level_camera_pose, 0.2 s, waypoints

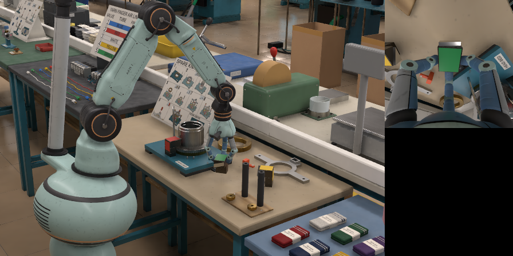R 104 851 1953, 1 100 1, -71 0 70, 29, tips 0 -28 146, 23 16 146, -10 6 140. Base. Camera 937, 0 35 94, 100 0 0
R526713738501600501429500570029t500500500i500500500m500500500 B500500500

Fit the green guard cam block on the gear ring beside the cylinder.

R520710736500600501461499592014t500524488i477474483m511494493
